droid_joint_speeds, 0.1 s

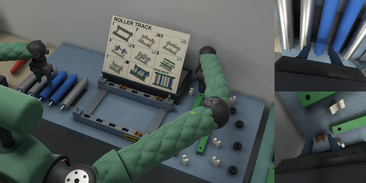R joints 100 37 -116 64 -74 76 -61, 990 -387 35, 0 0 -100, -100 10 0, 48. L joints 97 69 -97 125 -88 88 -124, 622 345 87, 0 0 -100, 1 -100 0, 57. Torso joints 592. Base. Camera -390 -682 1322, 65 32 -69, 43 -90 -1

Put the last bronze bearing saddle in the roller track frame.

[0.00, 0.00, 0.00, 0.00, 0.00, 0.00, 0.00, 0.93, 0.00, 0.00, 0.00, 0.00, 0.00, 0.00, 0.00, 0.48, 0.000, 0.000, 0.000, 0.00]
